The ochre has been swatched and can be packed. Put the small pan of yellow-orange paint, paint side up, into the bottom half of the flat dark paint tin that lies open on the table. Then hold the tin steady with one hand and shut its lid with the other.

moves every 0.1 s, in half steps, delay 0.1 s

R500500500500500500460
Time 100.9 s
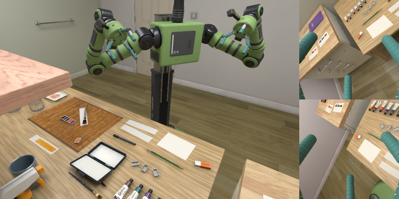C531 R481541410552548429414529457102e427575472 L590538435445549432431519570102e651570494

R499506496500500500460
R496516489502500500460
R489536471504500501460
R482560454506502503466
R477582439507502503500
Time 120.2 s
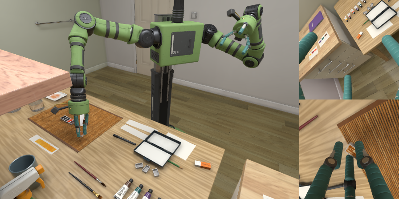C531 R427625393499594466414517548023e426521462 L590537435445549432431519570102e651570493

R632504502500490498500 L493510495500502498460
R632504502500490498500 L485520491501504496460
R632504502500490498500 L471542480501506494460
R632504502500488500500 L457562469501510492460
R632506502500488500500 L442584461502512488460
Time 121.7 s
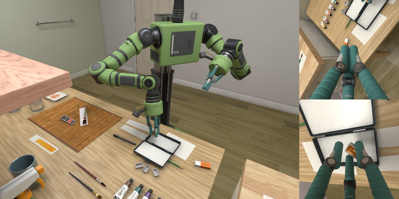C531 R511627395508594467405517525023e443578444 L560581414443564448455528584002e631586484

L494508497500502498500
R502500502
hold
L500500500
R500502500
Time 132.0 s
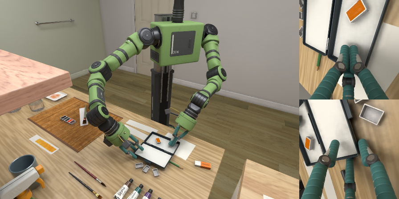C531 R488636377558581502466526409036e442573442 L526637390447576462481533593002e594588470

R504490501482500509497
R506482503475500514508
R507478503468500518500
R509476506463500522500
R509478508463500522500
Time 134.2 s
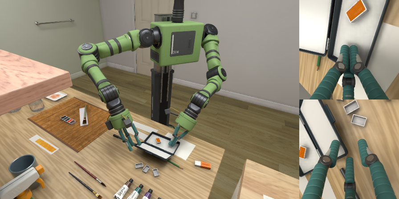C531 R484625375542584466444494417035e428554452 L526637390447576462481533592002e594588470

R498518489514542480500
R504524491514540480500
R505524493512536482500
R507518495509530485500
R509496504506520491500
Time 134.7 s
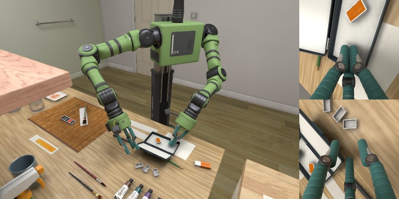C531 R484628373543582462423511437035e428556452 L526637390447576462481533592002e594588470

R516474513503510494500
R521456526
R529450538
R538454548
R543460553
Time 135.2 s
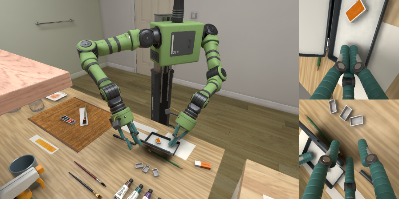C531 R488623377543581460419515443035e427550453 L526637390447576462481533592002e594588470

R548472558
R548482558
R543494551
R531502538
R518504522
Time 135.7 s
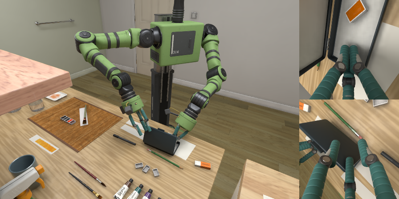C531 R498616390543581460419515443035e425541455 L526637390447576462481533592002e594588470

R509504508
hold
hold
hold
R497498493502502500466 L503502505e499506504
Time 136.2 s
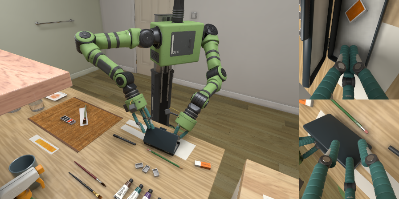C531 R500617392544581460420515443035e425542455 L526637390447576462481533592002e594588470

R496496491504504503500 L505488505
R498494489507510505500 L509474504
R503494493511516508500 L517462497
R509496498514522511500 L532470492
R512500500518526514500 L546486484
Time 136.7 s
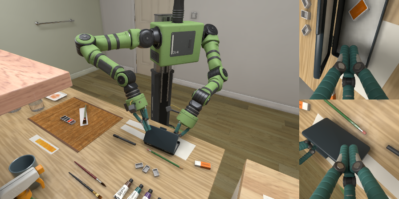C531 R500616391537585462414515450002e426546454 L529632390448577463481532593002e596588470

R512502500519528516500 L555498476
R512502500519530516500 L554504474
R512502502517528515500e535564468 L540518481
R511502504514524513500 L522530490
R511504508511516508500 L502530500
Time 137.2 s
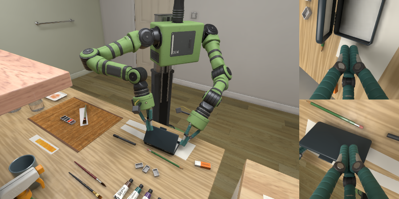C531 R503616391520593468405510471002e432561448 L539634386448577463481532593002e600586470

R510510512507510505500 L491520506
R511514518
R514518525
R518526532 L498502502
R522536537
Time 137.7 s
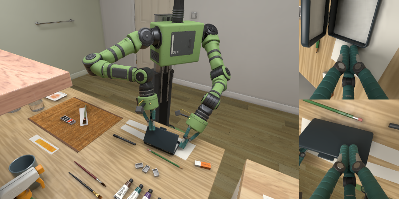C531 R505619395516594470403509476002e435565446 L538636387448577463481532593002e599587470

R523546539
R520552534
R516550525
R509546516
R504538509 L498500502
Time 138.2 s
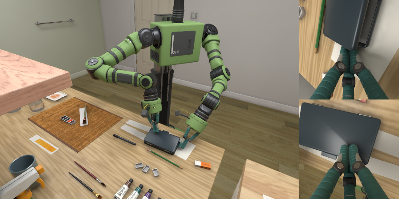C531 R509628402516594470403509476002e436570447 L537637387448577463481532593002e599587470

R501530504
R502524502
R500524502
hold
hold
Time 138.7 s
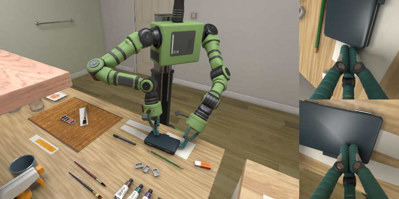C531 R510632402517594469404509475002e437572448 L538636387448577462481533593002e599587470

R497520504 L494500501
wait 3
R497510504 L501496496
R497498504 L507488493
R497478504 L515464495
R497454504502500500540 L524438501500500500540
R491424506500500500540 L529410509500500500540
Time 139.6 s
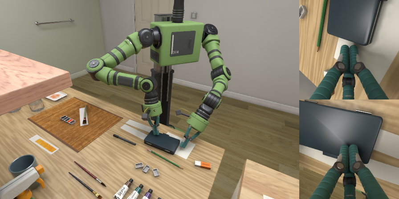C531 R509632403516594470403509476002e436572448 L539635386448577463481532593002e600587470

R483408515500500500540 L535398517500500500540e551484499
R476404520500500500540 L535400519500500500540
R474412521500500500540 L533414518500500500540
R478434518500500500540 L526434515500500500540
R485454513500500500524 L518458512502500500530
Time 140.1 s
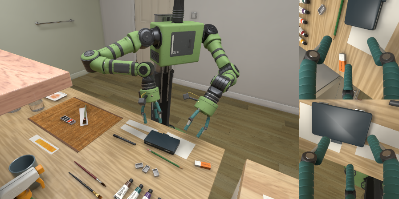C531 R505612406516594470403509476091e430557449 L546613390448577462481532593083e612582470

R493478507 L509478506
L504492501
hold
R500500500
hold
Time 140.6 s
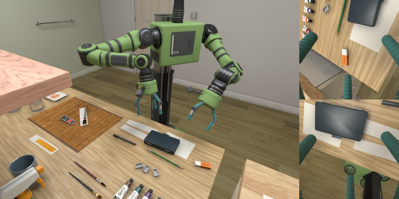C531 R504607407517594470403509476102e429554450 L548609391448577463481532593102e614581470

hold
hold
hold
hold
hold
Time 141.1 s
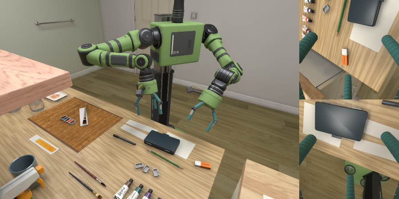C531 R504607407517594470403509476102e429554450 L548609391448577463481532593102e614581470

hold
hold
hold
hold
hold
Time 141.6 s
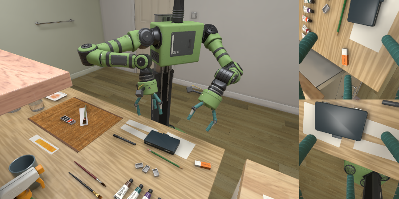C531 R504607407517594470403509476102e429554450 L548609391448577463481532593102e614581470

done
